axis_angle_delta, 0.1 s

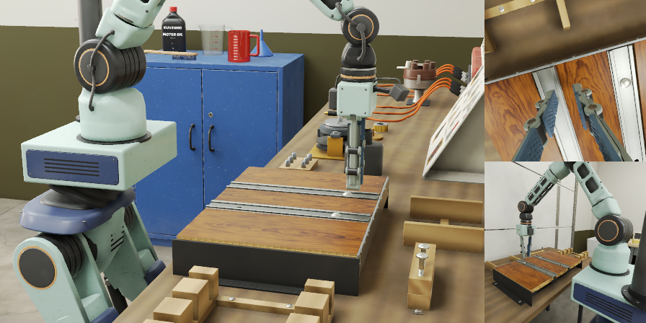R 514 25 117, 1 0 -100, 0 -100 0, 27. Base. Camera 712 -1355 521, -28 92 -26, 96 29 0

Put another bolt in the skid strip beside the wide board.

position: 2.5 -4.1 0.2; rotation: 0.06 1.00 -0.02 0.1
